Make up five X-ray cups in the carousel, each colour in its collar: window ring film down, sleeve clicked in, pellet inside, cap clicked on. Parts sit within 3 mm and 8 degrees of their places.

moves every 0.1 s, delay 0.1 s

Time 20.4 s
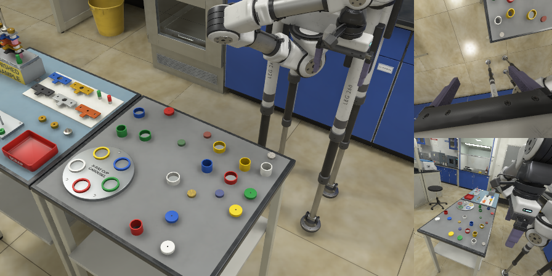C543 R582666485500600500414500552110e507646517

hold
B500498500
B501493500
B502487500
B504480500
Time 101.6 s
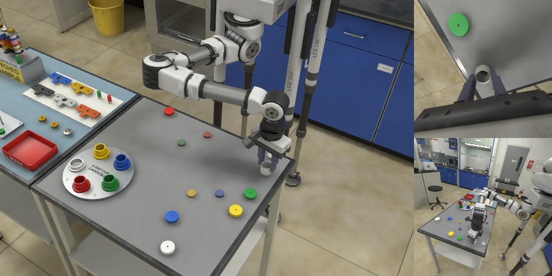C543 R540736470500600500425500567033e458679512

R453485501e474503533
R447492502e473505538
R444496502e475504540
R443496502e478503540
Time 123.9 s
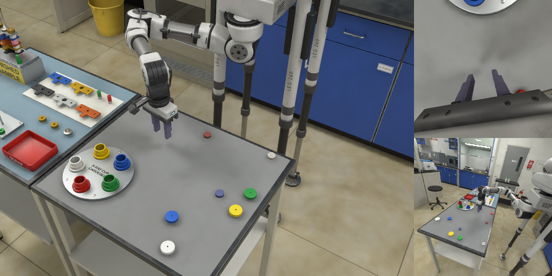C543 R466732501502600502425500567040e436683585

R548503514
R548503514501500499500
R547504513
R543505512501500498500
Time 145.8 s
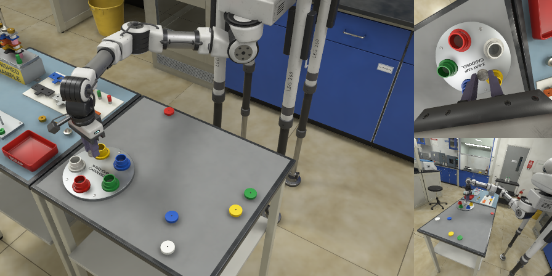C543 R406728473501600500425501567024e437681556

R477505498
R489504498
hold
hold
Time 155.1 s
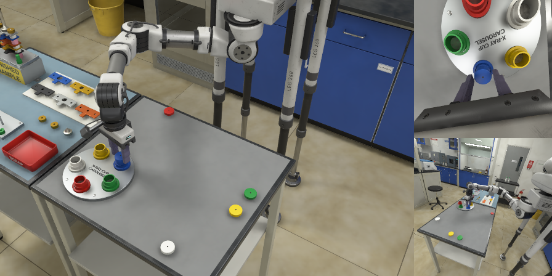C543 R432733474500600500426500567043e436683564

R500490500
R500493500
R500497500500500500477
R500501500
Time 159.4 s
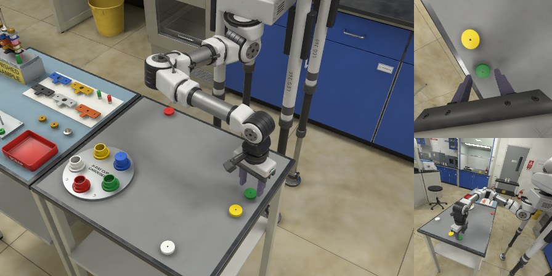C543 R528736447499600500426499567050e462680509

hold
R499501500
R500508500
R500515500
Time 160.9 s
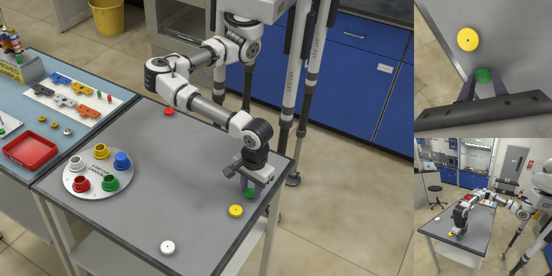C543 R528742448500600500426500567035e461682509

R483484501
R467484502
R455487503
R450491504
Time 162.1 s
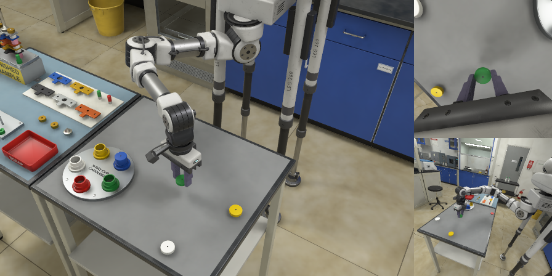C543 R474731451500600500426500567035e443679537

R447495504
R448495504
R447495504
R447495504
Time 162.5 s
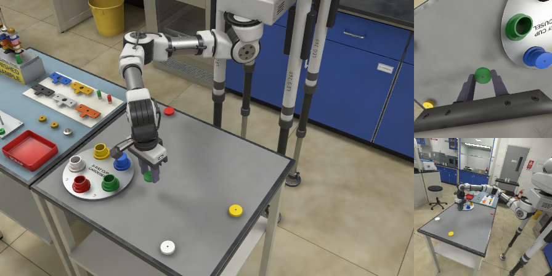C543 R451729452501600500425500567035e441679542

R449496504
R454498504
R465502503
R477505501
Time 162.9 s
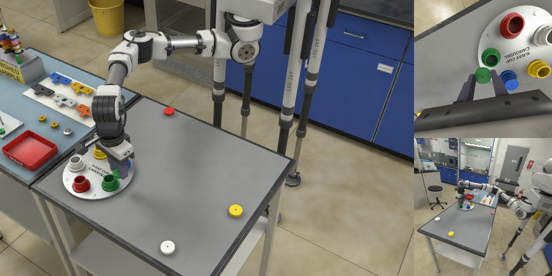C543 R431728454501600500426500567035e441680543

R489504500
hold
R500500500500500501500
hold
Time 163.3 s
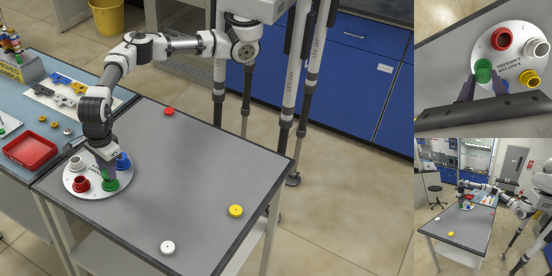C543 R426729454501600500426500567035e441680542

hold
R500503500
R501507500
R501508500
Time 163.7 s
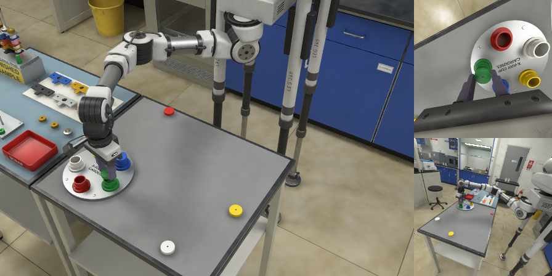C543 R426730454500600500426500567035e440681543

R500507500
R500505500
R500505500
hold
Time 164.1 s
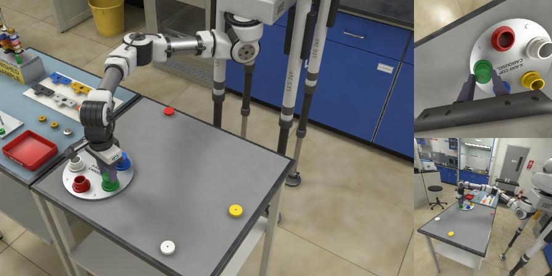C543 R427733454500600500426500567035e440682543

hold
hold
R500500500500500500508
hold
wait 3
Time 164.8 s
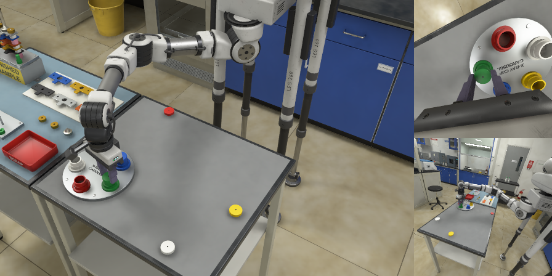C543 R427733454500600500426500567043e440682543

hold
R500498500
R500493500
R500491500
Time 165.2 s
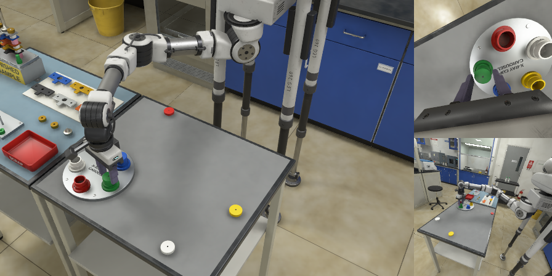C543 R427732454500600500426500567043e440681543

R500493500
R500497500500500500477
R500500500
R500502500
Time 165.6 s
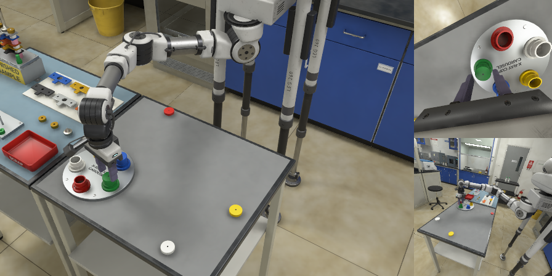C543 R427730454500600500426500567043e440681543

hold
hold
hold
hold
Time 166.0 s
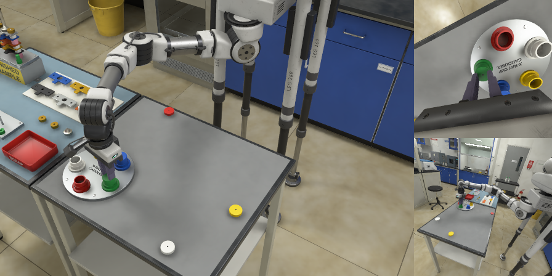C543 R427731454500600500426500567020e440681543

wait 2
R500503500
R500506500
R500509500
R500512500
R500515500
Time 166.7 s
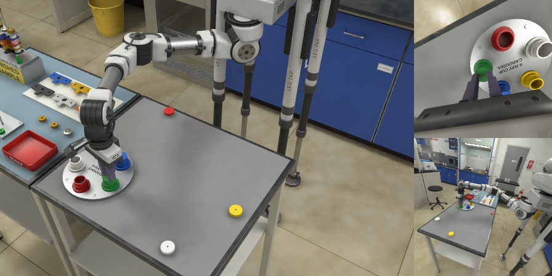C543 R427731454500600500426500567020e440681543

R500516500
R500517500
hold
hold
R500506500
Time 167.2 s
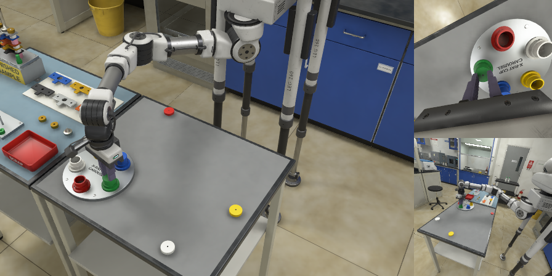C543 R427732454499600499426500567020e440682543

R501497500501500499530
R510495497
R522496494
R536500491
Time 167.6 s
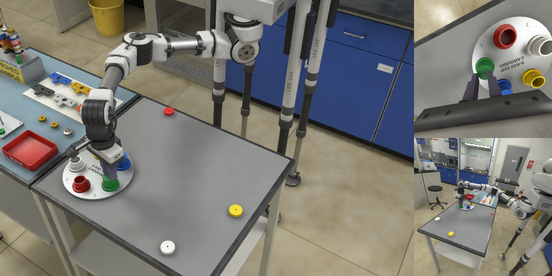C543 R431730453500600500426500567020e441681542

R547502488e503502492
R553502487e504503488
R555502486
R555502486
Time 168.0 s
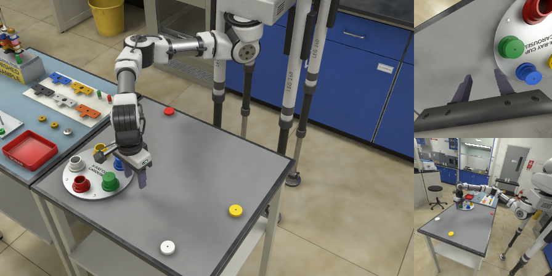C543 R452731448500600500426500567050e443681537

R556503486
R556503486
R556503486
R555503486
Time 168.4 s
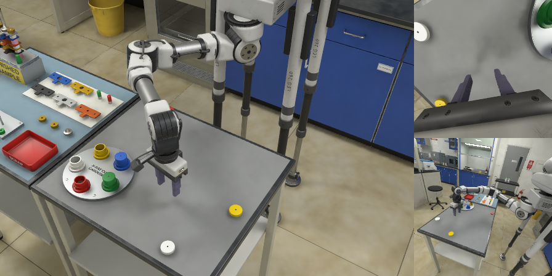C543 R476732442499600500426499567050e447681527

R555502486
R555502486
R555503486
R553504487499500499500
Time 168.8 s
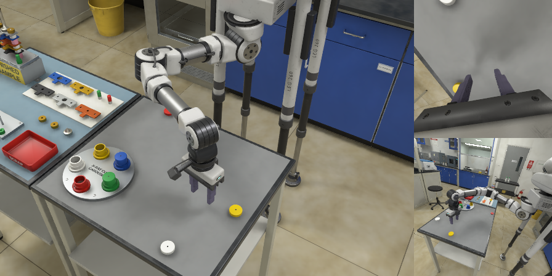C543 R500733436499600501426499567050e456680515

R549505488
R538507490
R525508493
R511505497
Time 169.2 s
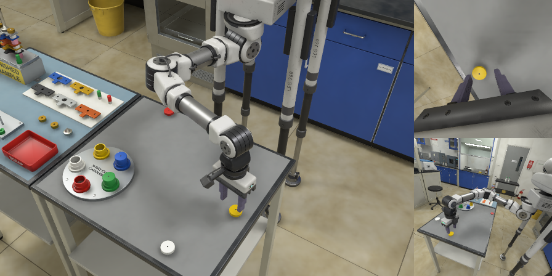C543 R516736432500600500426500567050e464681506

R503502500
hold
hold
R500508499
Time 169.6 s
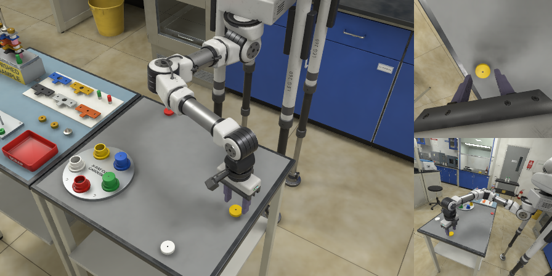C543 R517736432500600500426500567050e464682506

R500515499
R499515500
R499509500500500500482
R500504500
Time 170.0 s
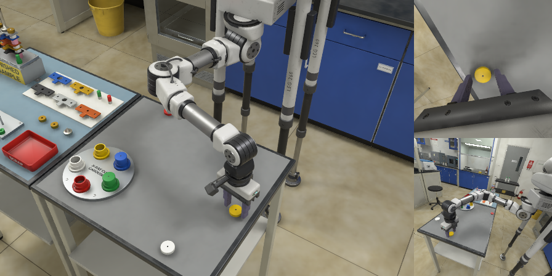C543 R517742432500600500426500567050e464684506

hold
R500501500
hold
hold
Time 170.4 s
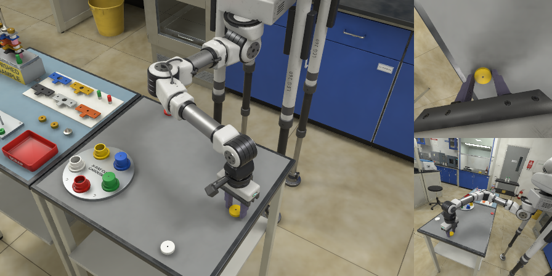C543 R517742432500600500426500567035e464684506

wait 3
R500494500
R498488501
R486482508
R471481515
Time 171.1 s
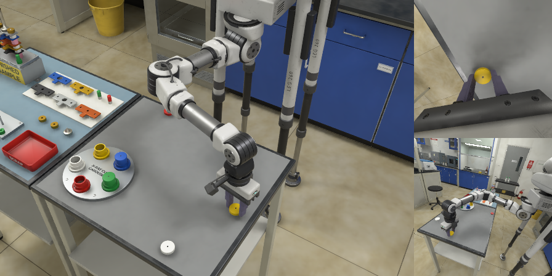C543 R516739433500600500426500567035e462682508

R459485521
R454490525
R452493526
R451494526
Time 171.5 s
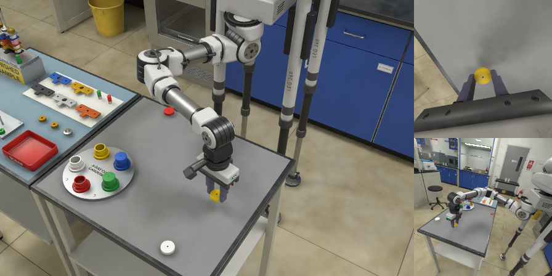C543 R499733442500600499426501567035e451680522

R451494526
R451494526e481502537
R451495526
R451495526
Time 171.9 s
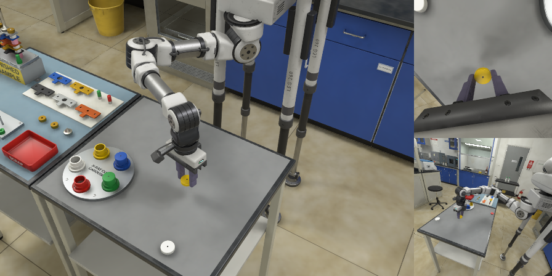C543 R477730452501600499426501567035e442680538

R452494526
R452494526
R451495526501500501500
R451495526
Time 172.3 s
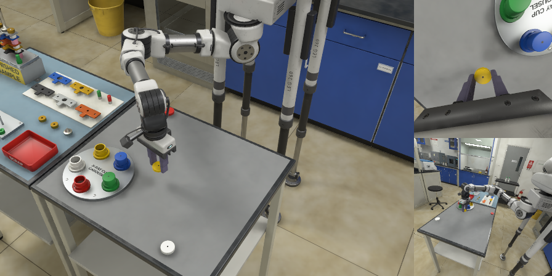C543 R457728463501600499426501567035e438680553

R451494526
R451494526
R451495526
R452495525
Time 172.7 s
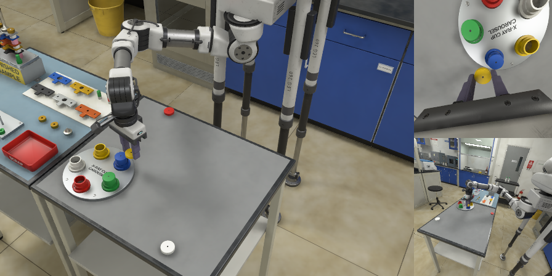C543 R436726474500600500425500567035e436680565

R453498525
R457502523
R469509517
R482512509
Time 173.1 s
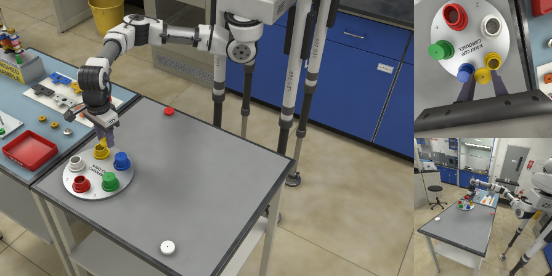C543 R417726484501600500426500567035e436681572

R492509504
hold
hold
hold
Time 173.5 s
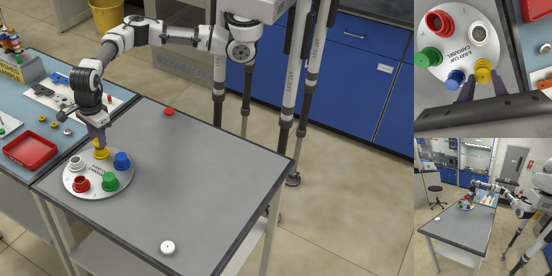C543 R414729486500600500426500567035e435682573

hold
R500504500
R500508500
R500509500
R500506499
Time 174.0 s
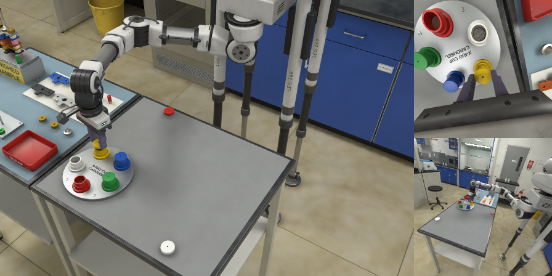C543 R414731486500600500426500567035e435683573

R500505499
R500505500
hold
R500501500
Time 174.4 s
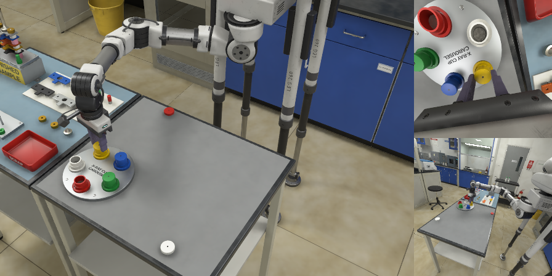C543 R414733485500600500426500567035e435684573

hold
hold
R500501500500500500510
R500501500500500500508
hold
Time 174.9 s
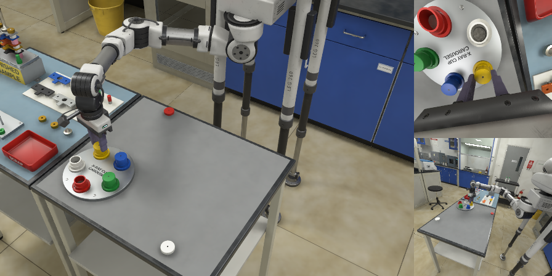C543 R414733485500600500426500567042e435684573

R500500500
hold
R500495500
R501491500
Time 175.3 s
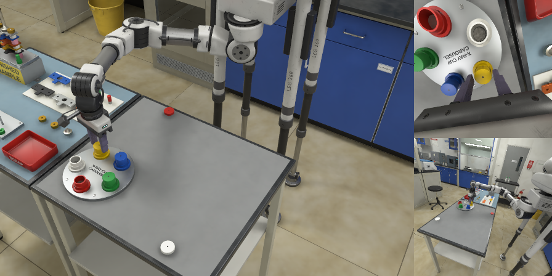C543 R414733485500600500426500567043e435684573

R501491500
R500494500500500500477
hold
R500501500
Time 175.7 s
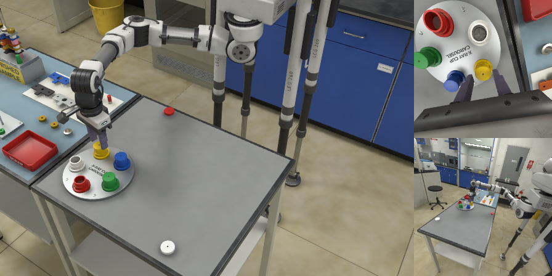C543 R414730485500600500426500567034e435683573

R500502500
R500502500
hold
hold
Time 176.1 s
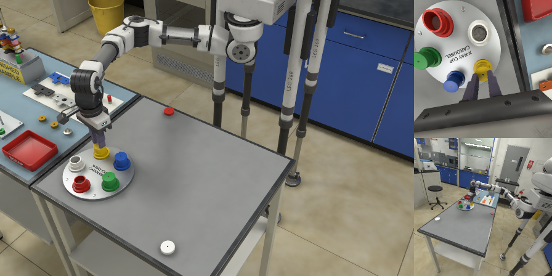C543 R414731485500600500426500567020e435683573

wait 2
R500503500
R500506500
R500509500
R500512500
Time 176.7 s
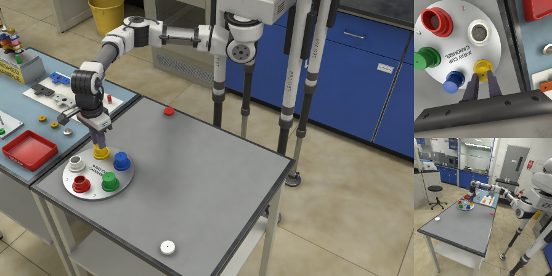C543 R414731485500600500426500567020e435683573

R500515500
R500517500
hold
hold
R499506500
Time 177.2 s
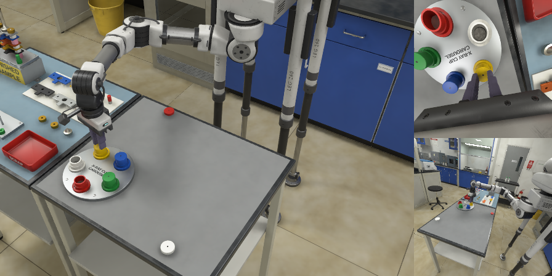C543 R414732485499600499426500567020e435684573

R500496501501500499530
R506495507
R513496515
R522499524
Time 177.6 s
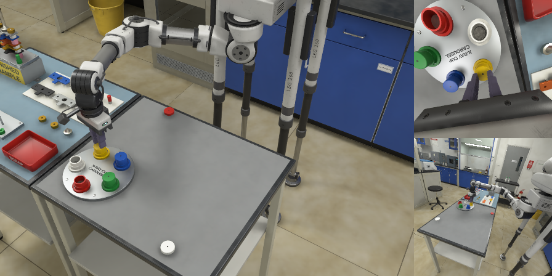C543 R416730487500600500426500567020e436683576

R529502531e503506535
R533503535e505507539
R535503537e508504541
R536503539
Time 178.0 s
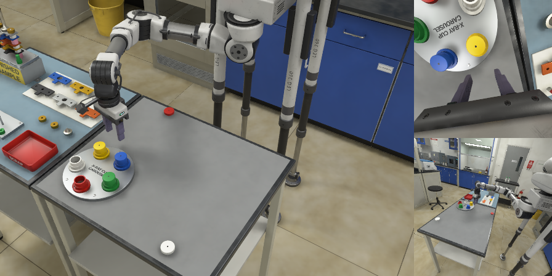C543 R428731501500600500426500567050e438684592

R536503539
R536503538
R536503538
R536503539
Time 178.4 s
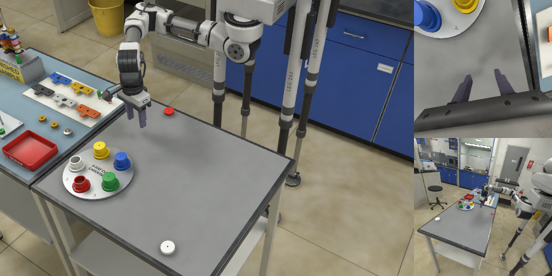C543 R442732517499600500426500567050e443686609

R536503539
R534505537
R531506533
R524507524
